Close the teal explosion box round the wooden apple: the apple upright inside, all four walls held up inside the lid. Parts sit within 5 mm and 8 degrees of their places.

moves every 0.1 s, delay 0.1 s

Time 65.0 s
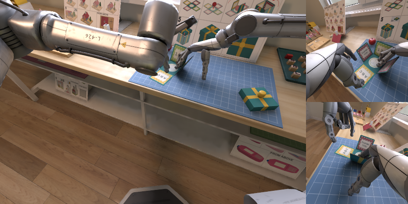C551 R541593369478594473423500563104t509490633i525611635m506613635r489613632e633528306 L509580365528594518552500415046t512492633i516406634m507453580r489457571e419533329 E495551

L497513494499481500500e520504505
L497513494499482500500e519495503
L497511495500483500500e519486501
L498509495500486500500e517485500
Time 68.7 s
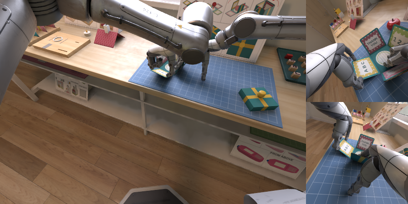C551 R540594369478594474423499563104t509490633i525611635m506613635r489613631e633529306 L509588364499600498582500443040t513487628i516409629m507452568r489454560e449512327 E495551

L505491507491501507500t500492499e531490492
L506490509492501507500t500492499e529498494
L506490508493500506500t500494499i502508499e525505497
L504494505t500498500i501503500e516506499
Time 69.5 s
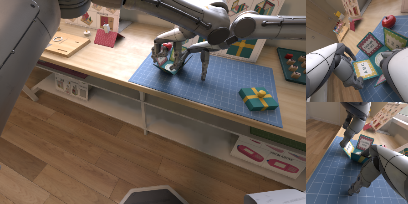C551 R540594369478594474423499563104t509490633i525611635m506613635r489614631e632529306 L512584368485597481582501442041t513487629i516409629m507451567r489453560e465509323 E495551

Lt499504504i500497505m500502507r500501505
Li500499504m500502508r500501507
Lm500501508r500501506
Lr500501505
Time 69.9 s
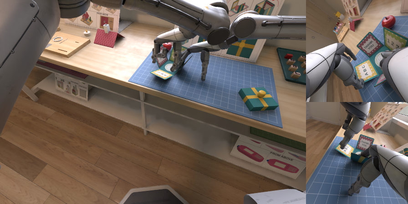C551 R540594369478594474423499563104t509490633i525611635m506613635r488614631e632529306 L512584368485597481582501442047t512492633i516405634m507453574r489455565e464509323 E495551

Rr499498500 Li500501500m500499504r500502504
Lr500501503
hold
hold
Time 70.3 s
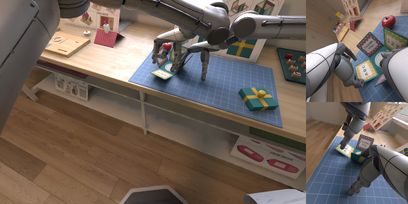C551 R540594369478594474423499563104t509490633i525611635m506613635r488613631e632529306 L512584368485597481582501442046t512492633i516406635m507453580r489457571e464509323 E495551

hold
Rr499498501 L491500488505501496500t500499498i500502498e486482495
L482502477511502491500t501495495i500505495e469467491
L476504471515501488500t502492492i500508492
L477508472515500488500t502491491i500509491
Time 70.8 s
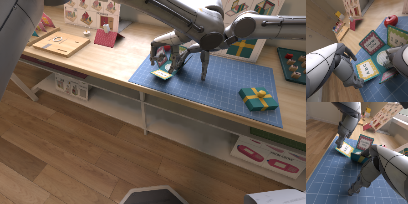C551 R540594369478594474422499563104t509490633i525611635m506613635r489613631e632529306 L509584364491599489581501441043t512490631i516409633m507453580r489456571e458502321 E495551

L482514477514500489500t501493495i500503498
Rr500498501 L488518483513500489500t500497500i501503500m500500499r500500499
L494520490512500490500t499503502i500500499m500501500r500500501
L498519497510500492500t500500498i500503496e488520511
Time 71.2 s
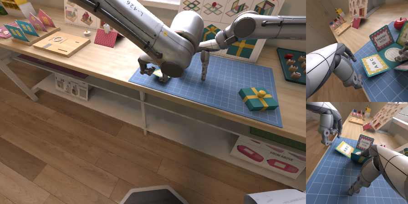C551 R540594369478594474423499563104t509490633i525611635m506613635r488613631e633529306 L503590356507599510581500441030t514481624i516416627m507453580r489456571e445497320 E495551

L503513504506500495500i500502497m500500501r500500501e494521511
L506506509503500497500t501496497i500503499
L508495511t500499500i500501500
L508485511t500498501i501504499m500500499r500500499
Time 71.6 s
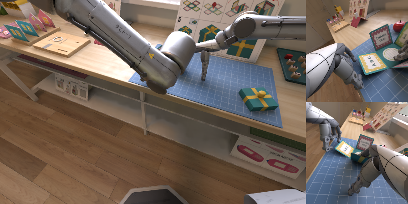C551 R540594369478594474423499563104t509490633i525611635m506613635r489613632e633529306 L504596358515597520581500441028t515481622i517419623m507453580r489456572e442503323 E495551

L508480511t500501500i500501500m500500499
L509480513t500501500m500501500
L510481516t500498499i500502500m500500499r500500499
L511483517t500494499i501505499m500500496r500500497
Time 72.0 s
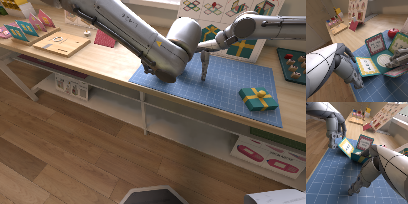C551 R540594369478594474423499563104t509490633i525611635m506613635r489613632e633529306 L508589363515597520581500441027t515480623i517421623m507453580r489456571e444501322 E495551

L512486518t500494499m500500496r500500497
L512489518t500499500i499497501m500500502r500500501
L512492518t500502500i499495501
L512495518r500500503
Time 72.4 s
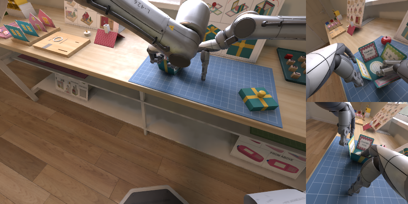C551 R540594369478594474423499563104t509490633i525611635m506613635r489613632e633529306 L513583371515597520581500441020t515475622i517425623m507453577r489456569e448501322 E495551

L513498518
L512500517e513516506
Rr499498500 L509502513
L504502508
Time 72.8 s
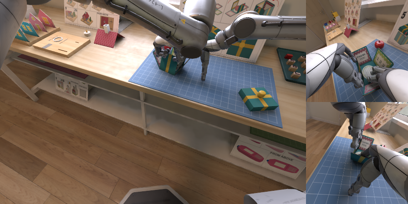C551 R540594369478594474423499563104t509490633i525611635m506613635r489613631e632529306 L519582378515597520581500441025t515478622i517420624m507453580r489456571e453505323 E495551

L502501503
L500498500
L499488499
L498477499
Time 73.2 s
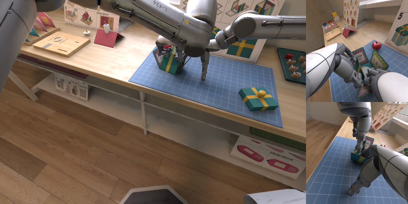C551 R540594369478594474423499563104t509490633i525611635m506613635r489613631e633529306 L520583381515597520581500441025t515478622i517420624m507453580r489456571e454507324 E495551

L494470498502503498500i500501500
L489469498503506496500
Rr498498501 L481479499504510493500t500499500e460488496
R499499499 L476492498505514492500e449496497
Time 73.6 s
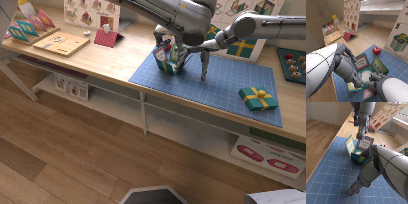C551 R540594369478594474423499563104t509490633i525611635m506613635r489614631e632529306 L518572380519596522578499438025t515478622i517421624m507453580r489456571e448501322 E495551

R500490499 L472501497505516491500e441505498
R500479500r499497501 L472502497505516490500e439511496
R501465501r501500500 L472502498506516490500e439515494
R501456503t501504501i501500500m500498500r502499500 L472502497506516490500e440519492
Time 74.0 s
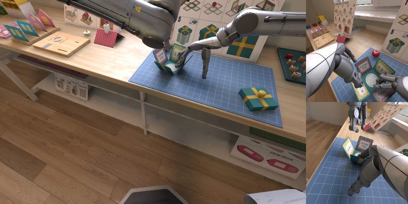C551 R541590369478594474423500563104t509490633i525611635m506613635r487612632e633527305 L509571380535591523563496422024t515477622i517421624m507453580r489456571e426501320 E495551

R499453508501500499500t501508501i500496500m500495500r501496499 L474503497505517489500e442523490
R494458516502499498500t502510501i500493500m500492500r501492500 L476506498505517489500
R487474529504499496500t502511500i500492499m500490500r500490500 L481516500506516489500
R480490540507499494500t502510500m500489500r500490500e470497531 L487524500506516490500
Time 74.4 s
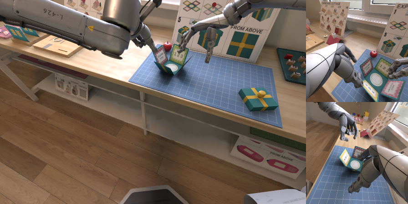C551 R540573373479595475422500563093t510498634i525606637m506608635r489607631e631522306 L499572379552583520542495410024t515477622i517421624m507453580r489456571e402509316 E495551

R477499545508498494500t502510500i500495499m500489500r500489500e465499534 L492530500505515490500
R477499545508498494500t501505500i500493500m500489500r500489500 L495530500505513491500
R477499545509499494500t501504500i500490500m500495500r500495500 L498525500504510493500
R477499545510499493500t501503500i500495500m500495500r500495500 L499518500503507495500
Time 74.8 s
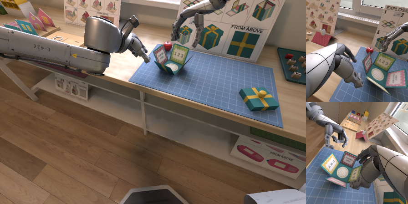C551 R533570391487598483421500561071t512509634i525598635m506594635r489594632e618520319 L497582379565574514522498402024t515477622i517421624m507453580r489456571e389527313 E495551

R477500545509499493500t501503500i500495500m500497500r500498500e456503529 L499509499501504497500
R478501544509499494500t500502500i500498500m500498500e456503526 L499503499
R481507538508499495500t500506500i500495500m500497500
R486515529507499496500t500499500i500499500m500499500
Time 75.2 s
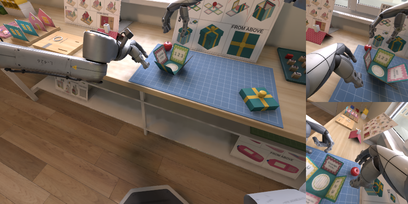C551 R524570410496600494420501559062t512512634i525590635m506590635r489590632e601521330 L496587379569571511516500401024t515477622i517421624m507453580r489456571e386534313 E495551

R492520516t500504500i500497500m500498500
R497518505503500499500t500498500i500501500m500501500
R500511499
Ri500501500m500501500
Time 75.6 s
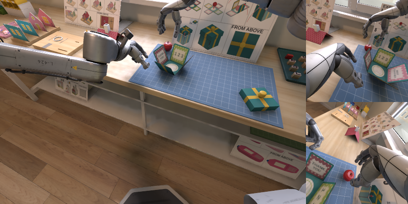C551 R520576418500600499419501559058t513514634i525588635m506588635r489590632e594526334 L497587379570571511516499401024t515477622i517421624m507453580r489456571e386535313 E495551

R501500499
hold
hold
hold
hold
